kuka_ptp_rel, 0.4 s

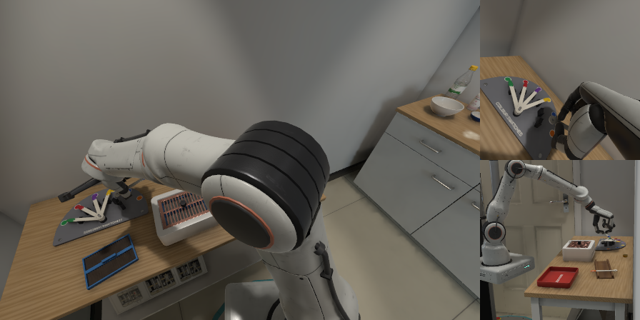R joints -55 18 102 -36 29 32, 465 532 95, 5 1 -100, 79 61 5, 0, tips 24 52 155, 26 80 157, 9 64 89, -15 61 80, -31 59 73. Torso joints 362. Base. Camera 22 154 671, 70 -4 -71, -6 -100 0

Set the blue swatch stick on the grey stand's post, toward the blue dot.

PTP_REL {A1 -0.99, A2 4.71, A3 -4.87, A4 28.91, A5 -3.61, A6 -38.19}
